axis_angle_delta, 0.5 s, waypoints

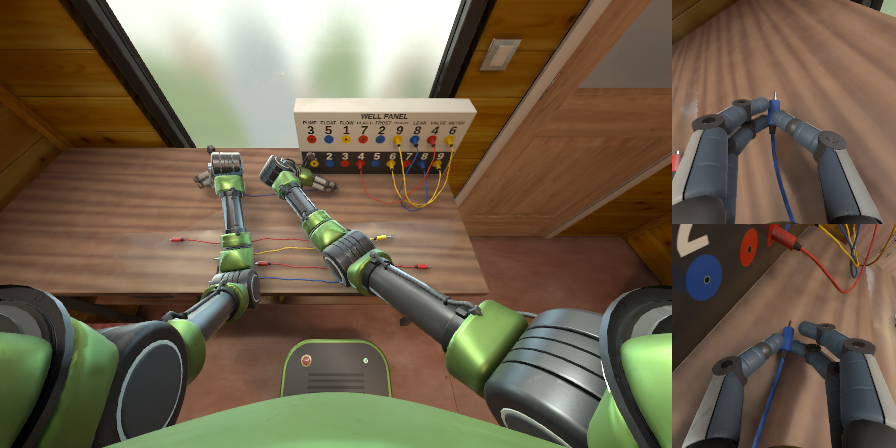R 690 23 23, 15 -82 -55, -83 -40 38, 10, tips 0 -8 145, 12 24 147, -12 13 147. L 683 464 54, 15 83 -54, 83 -40 -39, 3, tips 0 -4 141, 12 -24 147, -12 -23 150. Base. Head 0 56. Camera 106 2 638, 55 0 -83, 0 -100 0

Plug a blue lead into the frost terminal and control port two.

right position: -2.1 0.8 3.0; rotation: -0.03 0.01 1.00 12.3; gripper: 0.0; thumb: 0.0 1.0 -0.4; index: 0.0 0.1 0.0; middle: 0.0 -2.0 -0.9
left position: 0.0 0.0 0.1; gripper: 0.0; thumb: 0.0 -1.4 -0.9; index: 0.0 0.0 0.0; middle: 0.0 3.2 -1.3
base: 0.0 0.0 0.0
